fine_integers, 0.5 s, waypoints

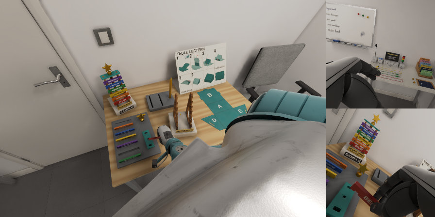R 310 -230 907, 34 -5 -94, 82 -47 32, 4, tips 15 37 124, 21 56 125, 4 56 125. L 381 484 1344, 75 14 -64, 15 -99 -4, 96, tips 15 12 123, 21 -106 124, 4 -106 125. Base. Head -42 51. Camera 90 -51 1479, 47 -42 -77, -67 -75 0
31016,-22982,90723,24857,14858,4028,359,1546,3744,12399,2056,5608,12527,374,5598,12544,38137,48424,134434,-27538,-1852,-12745,9600,1514,1195,12311,2122,-10563,12425,405,-10617,12530,0,0,0,-7291,8866

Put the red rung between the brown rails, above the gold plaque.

26080,-33825,91939,25569,13595,2152,0,1546,4644,12199,2022,5033,12331,436,5228,12375,38125,48438,134448,-27531,-1859,-12741,9600,1513,1192,12311,2123,-10561,12426,405,-10614,12531,1,3,0,-7287,8866
